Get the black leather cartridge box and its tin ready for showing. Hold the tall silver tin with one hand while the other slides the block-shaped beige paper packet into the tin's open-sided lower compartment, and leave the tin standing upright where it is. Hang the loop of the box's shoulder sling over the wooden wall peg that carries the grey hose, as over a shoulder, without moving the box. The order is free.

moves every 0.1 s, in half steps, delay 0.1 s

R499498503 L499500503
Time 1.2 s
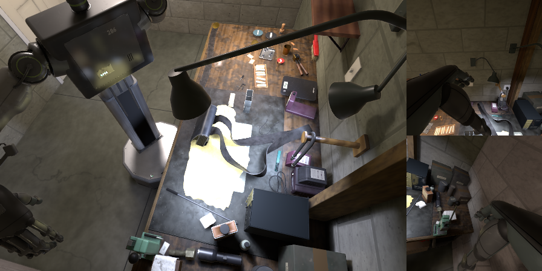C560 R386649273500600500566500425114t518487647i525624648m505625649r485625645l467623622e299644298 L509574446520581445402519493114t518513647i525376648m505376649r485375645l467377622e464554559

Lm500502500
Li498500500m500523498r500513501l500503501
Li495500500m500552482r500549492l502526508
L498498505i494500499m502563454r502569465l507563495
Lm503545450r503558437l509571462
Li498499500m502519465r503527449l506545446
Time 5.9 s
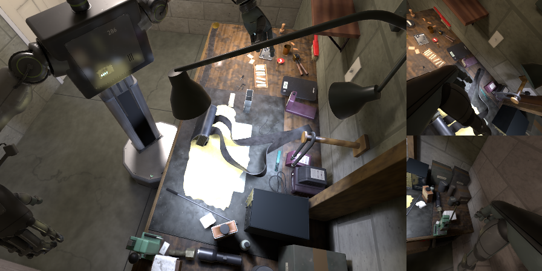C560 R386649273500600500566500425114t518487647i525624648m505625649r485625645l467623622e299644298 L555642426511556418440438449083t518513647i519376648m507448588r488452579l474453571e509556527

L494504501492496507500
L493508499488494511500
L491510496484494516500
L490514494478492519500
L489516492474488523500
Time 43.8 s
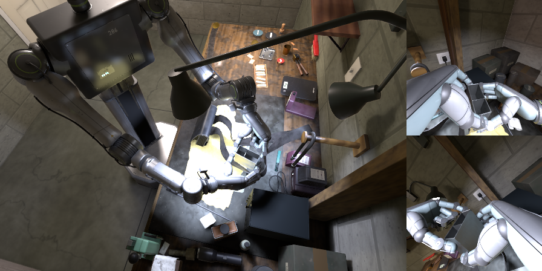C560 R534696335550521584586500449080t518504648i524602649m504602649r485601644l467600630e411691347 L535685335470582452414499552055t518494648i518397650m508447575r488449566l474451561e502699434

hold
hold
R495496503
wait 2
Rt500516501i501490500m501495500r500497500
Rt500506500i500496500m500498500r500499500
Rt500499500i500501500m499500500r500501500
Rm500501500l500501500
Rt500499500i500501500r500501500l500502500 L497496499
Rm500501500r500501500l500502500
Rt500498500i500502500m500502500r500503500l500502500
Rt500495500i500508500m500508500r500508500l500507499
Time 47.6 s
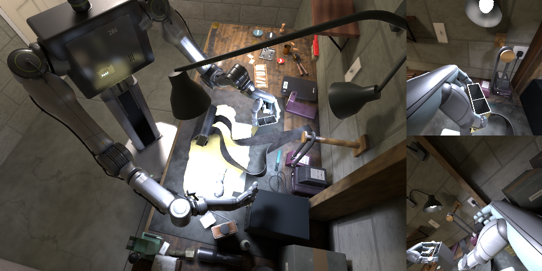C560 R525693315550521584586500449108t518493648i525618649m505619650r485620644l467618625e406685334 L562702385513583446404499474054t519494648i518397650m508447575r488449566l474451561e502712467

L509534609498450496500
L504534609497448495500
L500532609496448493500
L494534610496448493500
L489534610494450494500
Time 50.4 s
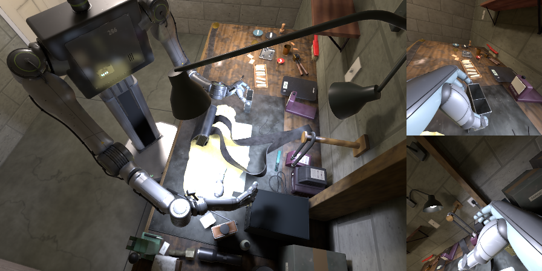C560 R525693315550521584586500449108t518493648i525618649m505619650r485620644l467618625e407685333 L555745456569570485479500402054t519494648i519397650m508447575r488449566l474451561e459730501

L498496501500500500500
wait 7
Lt500483499i500515499
Lt500494500i500505500
Lt500501500i501500500
Li500499500
hold
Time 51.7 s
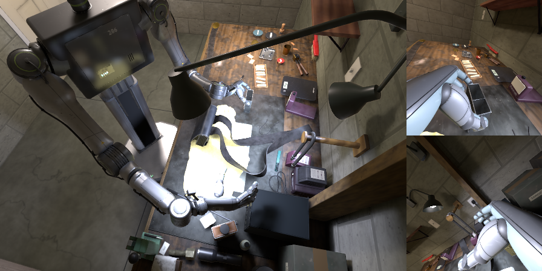C560 R525693315550521584586500449108t518493648i525618649m505619650r485620644l467618625e407685334 L555745456569571485479500402057t518496648i519395650m508447575r488449566l474451561e459730501

Lt501500500i500499500
Lt500502500i500497500
Lt500507500i500492500m500501504r500502503l500501502
Lt500509500i500490500m500502508r500501504l500501504
Lt500506500i500493500m500502509r500503505l501503505
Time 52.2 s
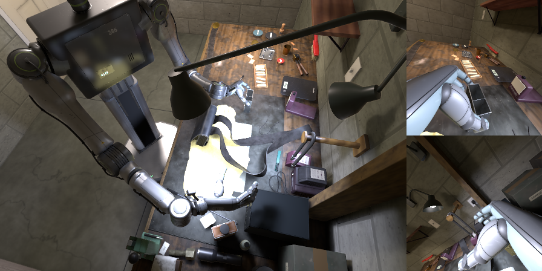C560 R525693315550521584586500449108t518493648i525618649m505619650r485620644l467618625e407685334 L555745456569570485479500402065t518501648i518389650m508448577r488450568l474451562e459730501

Lm500500507r500502506l501502506
Lm500499505r500500505l500500504
Lr500500504l500499503
Lm500500502l501500502
L497496499r500500502l501500502
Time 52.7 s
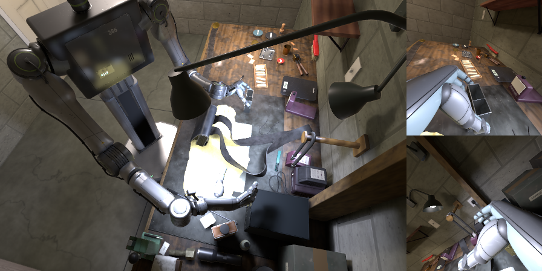C560 R525693315550521584586500449108t518493648i525618649m505619650r485620644l467618625e407685334 L555745456569570485479500402071t518505648i518384650m508448587r488452576l474453569e459730501

L497486499m500500501r500500502
L497472499501502502500l500500501
L497444499504504503500r500501501l500501501
L496424497506510503500t500499500i500501500
L501416490513518507500t500495500i500504500
L506424481519528510500t500492500i500507500
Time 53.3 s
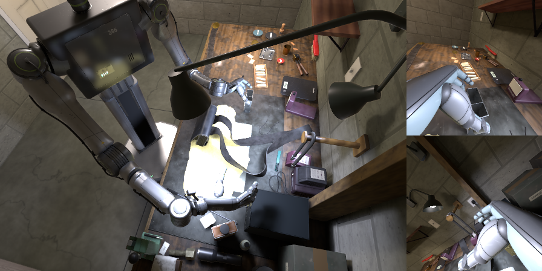C560 R525693315550521584586500449108t518493648i525618649m505619650r485620644l467618625e407685334 L555739456568572485477501403071t518505648i518384650m508448588r489452578l474454571e462729501

L515442474523534513500t500490500i500509500
L519460467525538512500t500490500i500510500
L522476465525540512500t499489500i499510500
L521486464524540510500t499490500i499510500
L522492461524540510500t500490500i500510500
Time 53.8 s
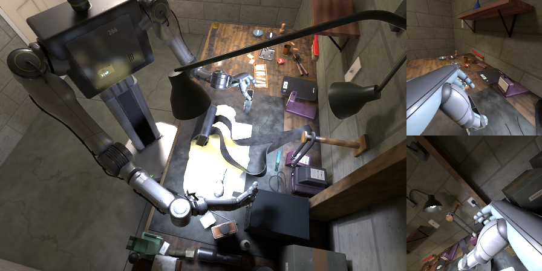C560 R525693315550521584586500449108t518493648i525618649m505619650r485620644l467618625e407685334 L558728451558579482455512411050t518491648i518398650m508448588r489452578l474454571e471727501

L522498461524540510500t500491500i500510500
L523500458524542510500t500491500i500511500
L525504457523542508500t500491500i500506500
L525508457523542508500t500497500i500505500
L525510457523542508500t500496500
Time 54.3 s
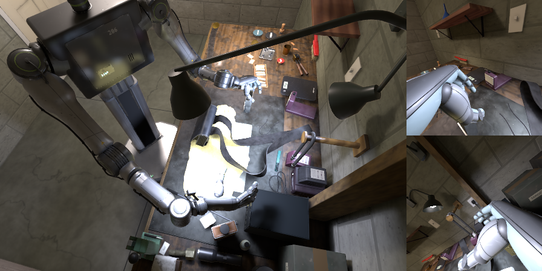C560 R525693315550521584586500449108t518493648i525618649m505619650r485620644l467618625e407685334 L563729443547586481431521430027t518476648i518414650m508448588r489452578l474454571e477725501

L522512456522544506500t500498499i500506499l500500499
L523512454522544506500t500498500i500501500
L523514454519544506500t500499500l501500500
L523516454519544506500i500499500
L521518455518544504500
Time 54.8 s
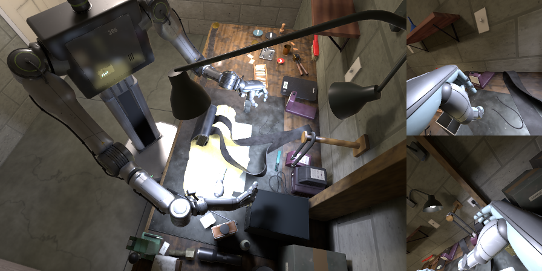C560 R525693315550521584586500449108t518493648i525618649m505619650r485620644l467618625e407685334 L568732434536592483413526457022t518473648i518417650m508448588r489452578l474454571e482723500

L523518454518544504500
L523518454517546502500
L522520452514546501500
L522522452514546501500
L523522454513546500500
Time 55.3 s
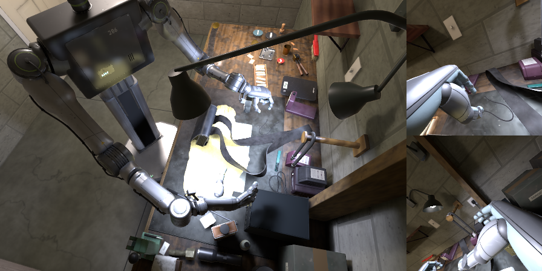C560 R525693315550521584586500449108t518493648i525618649m505619650r485620644l467618625e406685334 L572736425528595485404527489022t518472648i518417649m508448588r489452578l475454571e488720500

L524520453511548499500
L524520453510548497500
L526520452509548495500
L529520453506548494500
L533518452505548493500
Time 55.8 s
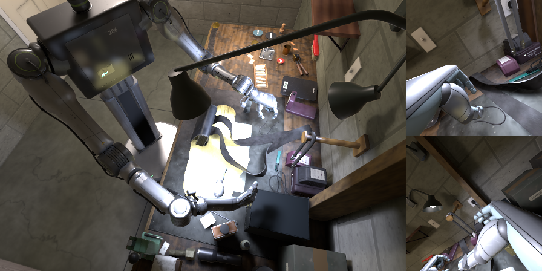C560 R525693315550521584586500449108t518493648i525618649m505619650r485620644l467618625e406685334 L577741415524596485406527523022t518472648i518417649m508448588r489452578l475454571e493718500

L536518453501546490500
L543518454500546487500
L549518455496544484500
L558520460494538481500
L561526465492532481500
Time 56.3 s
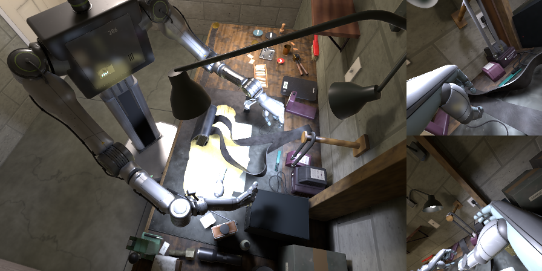C560 R525693315550521584586500449108t518493648i525618649m505619650r485620644l467618625e406685334 L586746405525595480421531552022t518472648i518417649m508448588r489452578l475454571e500714498

L549528473493520483500
L533530482494512489500
L517522489
hold
hold
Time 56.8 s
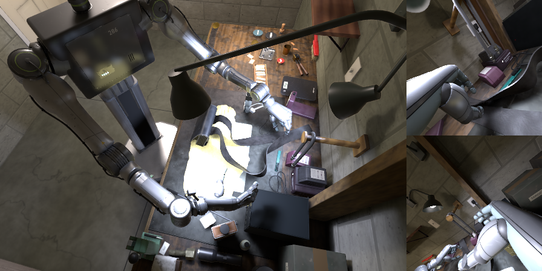C560 R525693315550521584586500449108t518493648i525618649m505619650r485620644l467618625e406685334 L595751399529592473433540562022t518472648i518417649m508448588r489452578l475454571e504712493

hold
L498498501
hold
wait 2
L503510494
L509524488
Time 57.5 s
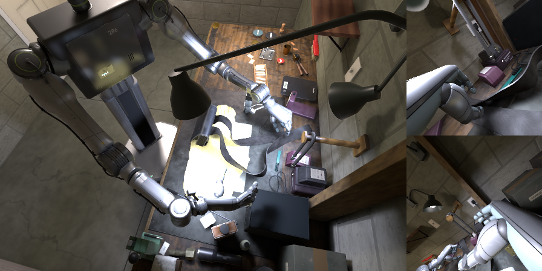C560 R525693315550521584586500449108t518493648i525618649m505619650r485620644l467618625e406685334 L596752399530591472433541562022t518472648i518417649m508448588r489452578l475454571e504712493

L512536484
L514540483t500498500i500502500
L513540486t500494500i500505500
L510536490i500505500
L505522493t500495500i500505500
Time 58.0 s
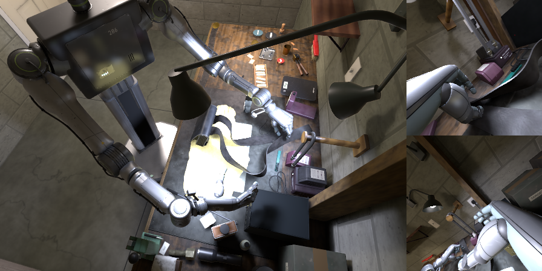C560 R525693315550521584586500449108t518493648i525618649m505619650r485620644l467618625e406685334 L599759396530591472433541562019t518470648i518419649m508448588r489452578l475454571e504712487

Lt500495500i500505500
L497502499t500495500i500505500
Lt500495500i500506500
Lt500495500i501506500
Lt500495500i501506500
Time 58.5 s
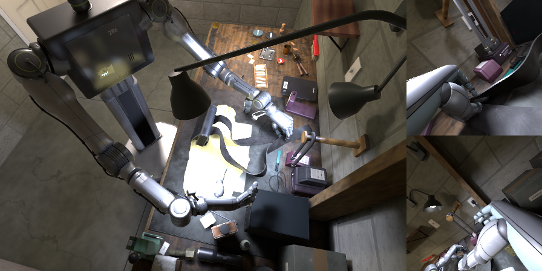C560 R525693315550521584586500449108t518493648i525618649m505619650r485620644l467618625e406685334 L600763396530591472433541562007t518462648i518427650m508448588r489452578l475454571e505712484

Lt500495500i501506500
Lt499495500i500506500
Lt499495500i500506500
Lt500495500i501507499
Lt500494499i501508498
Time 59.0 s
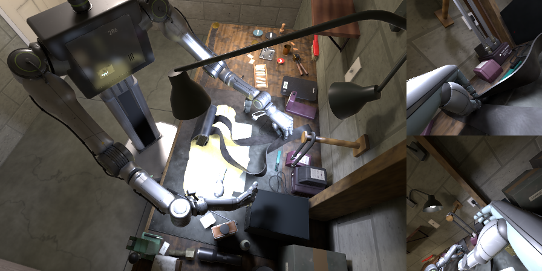C560 R525693315550521584586500449108t518493648i525618649m505619650r485620644l467618625e406685334 L600763396530591472433541562000t518455649i519434650m508448588r489452578l475454571e505712484

Lt500492499i501505499
Lt501488496i502513496m500500499r500500499l500500499
Lt502478492i504524491m500500496r500500497l500500497
Lt503469487i506532486r500500496l501500497
Li505531486m500500496l501499497
Lm500500496r500500496l501499497
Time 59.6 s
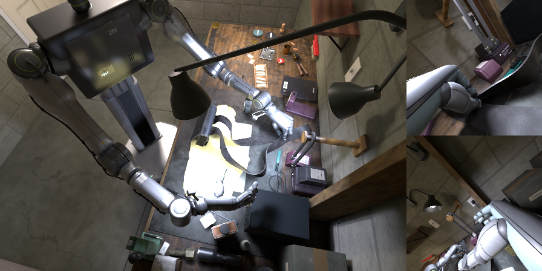C560 R525693315550521584586500449108t518493648i525618649m505619650r485620644l467618625e406685334 L600762396530591472433541562000t520455649i522437650m508448585r489453576l475454568e505712485

Lm500500496l500500497
L491486500501498497500m500500496r500500497l500500497
L482472501500496496500m500500496r500499497l500499497
L467450497500496491500r500499497l500499497
L452428496501494488500m500500497r499499497
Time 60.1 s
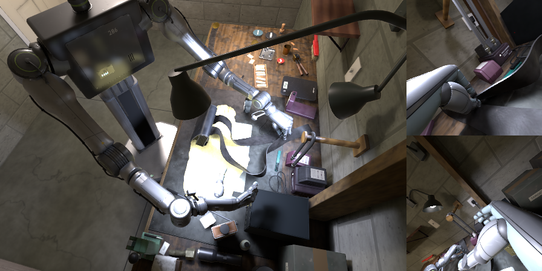C560 R525693315550521584586500449108t518493648i525618649m505619650r485620644l467618625e406685334 L599761395531591473433541562000t518454649i519437650m508448579r489452571l475453564e504712485

R494496501 L442408493499492485500m500499497r499499498l500499498
L437400493499490485500
L435394490498490483500r500498499l500499499
L436392487499490482500l500499499
L437390480498490480500r500498499
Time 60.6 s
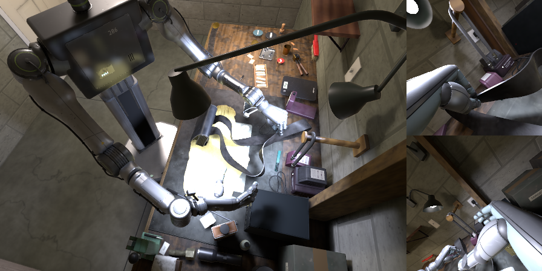C560 R525693315550521584586500449108t518493648i525618649m505619650r485620644l467618625e406685333 L589745394540588474434548558000t518454649i519437650m508447575r488451568l474451561e496717490

L440390473498490479500
L445388462499488478500
L450388454498488476500
L458388443498486476500
L463390436498486476500
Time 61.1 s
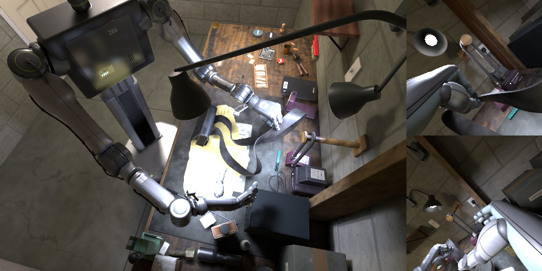C560 R525693315550521584586500449108t518493648i525618649m505619650r485620644l467618625e406685333 L579723388555581477437557553000t518454649i519437650m508447575r488449567l474450560e489721484

L467392427497486474500
L472394422499486473500
L474394419499486473500
L476394418499486473500
L478396417499486473500
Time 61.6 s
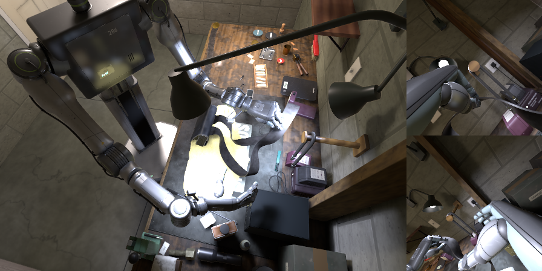C560 R525693315550521584586500449108t518493648i525618649m505619650r485620644l467618625e406685334 L574702374570570482444568547000t517454649i519437650m508447575r488449567l474450560e482722462

L477396415497486474500
L477396415497486474500
L476396418497486474500
L477404424499486473500
L479414432498488476500
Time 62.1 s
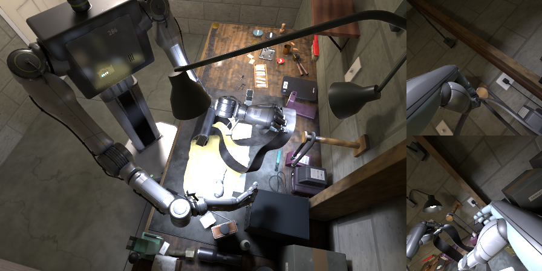C560 R525693315550521584586500449108t518493648i525618649m505619650r485620644l467618625e406685334 L571681358582556489452578541000t517454649i519437650m508447575r488449567l474450560e477716439

L484430445498490480500
L487446459500494487500
L491464475500496491500
hold
hold
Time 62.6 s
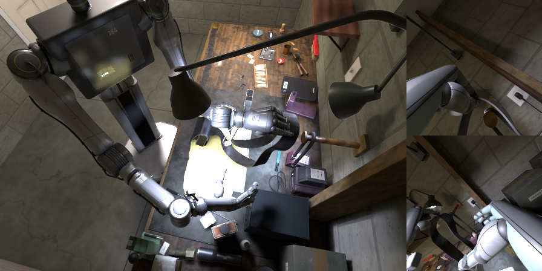C560 R525693315550521584586500449108t518493648i525618649m505619650r485620644l467618625e406685334 L568668347589545494460583538000t517453649i519436650m508447575r488449567l474450560e475710426

hold
hold
hold
hold
hold
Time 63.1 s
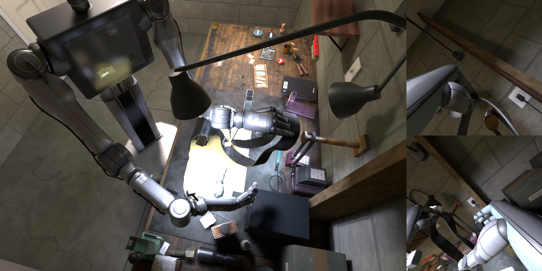C560 R525693315550521584586500449108t518493648i525618649m505619650r485620644l467618625e406685334 L568667346589545495460584537000t517453649i519436650m508447575r488449567l474450560e475709425

L499498503
hold
hold
hold
hold
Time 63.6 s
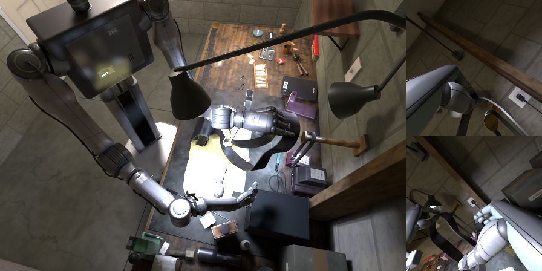C560 R525693315550521584586500449108t518493648i525618649m505619650r485620644l467618625e406685334 L569667347589545495460584537000t517453649i519436650m508447575r488449567l474450560e475709425

hold
L497496504
hold
hold
hold
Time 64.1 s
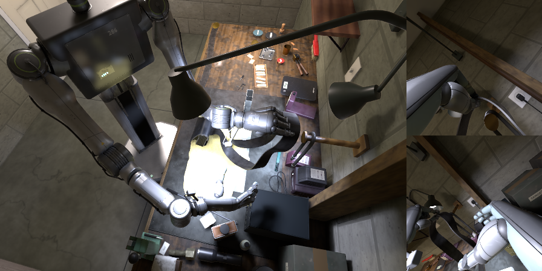C560 R525693315550521584586500449108t518493648i525618649m505619650r485620644l467618625e406685334 L569667347589545495460584537000t517453649i519436650m508447575r488449567l474450560e475709425

hold
hold
hold
L500498500
L512498498
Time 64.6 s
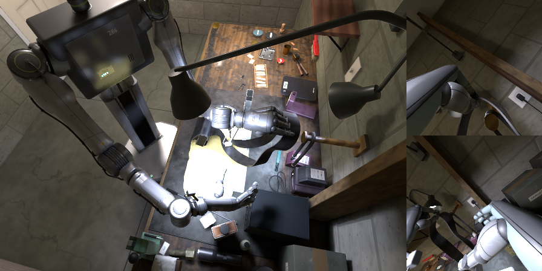C560 R525693315550521584586500449108t518493648i525618649m505619650r485620644l467618625e406685334 L569667347589545495460584537000t517453649i519436650m508447575r488449567l474450560e475709425

L530498493
L551498486
L569500481
L579500478
L585500477
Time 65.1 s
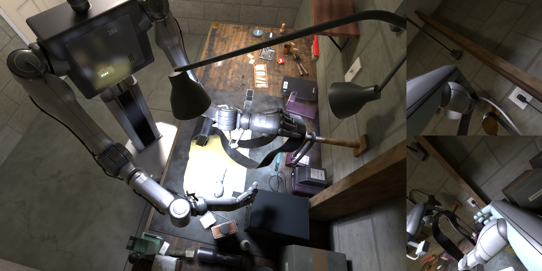C560 R525693315550521584586500449108t518493648i525618649m505619650r485620644l467618625e406685334 L576667345589545495460584537000t517453649i519436650m508447575r488449567l474450560e482706425

L586500478
L585500477
L577504470504502498500
L565510460507502496500
L541520450513504491500
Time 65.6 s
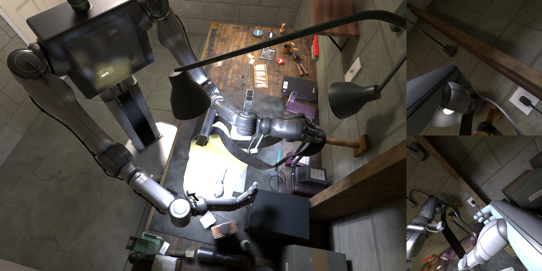C560 R525693315550521584586500448108t518493648i525618649m505619650r485620644l467618625e406685334 L593668339589544495460584538000t517453649i519436650m508447575r488449567l474450560e495697424

L516532441520504487500
L497546445524506485500
L489558454524506485500
L489568472522506486500
L492574486520506487500
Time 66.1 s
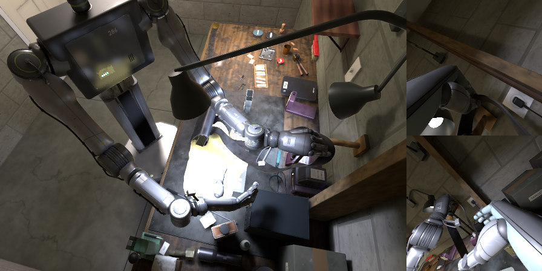C560 R525693315550521584586500449108t518493648i525618649m505619650r485620644l467618625e406685334 L598676329593538498468581549000t517453649i519436650m508447575r488449567l474450560e497691418

L494580497518506488500
L496580500518506488500
L495578503520506491500
L494572506524506494500
L490562510531506499500
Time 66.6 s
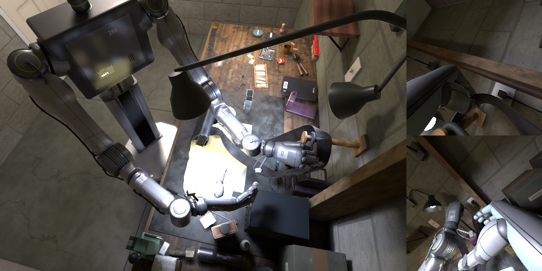C560 R525693315550521584586500449108t518493648i525618649m505619650r485620644l467618625e406685334 L598691327595530500476576561000t518453649i519436650m508447575r488449567l474450560e495692418

L487552514538504502500
L484540518541504505500
L484532518542504507500
L484526518541506508500
L487520514536506508500
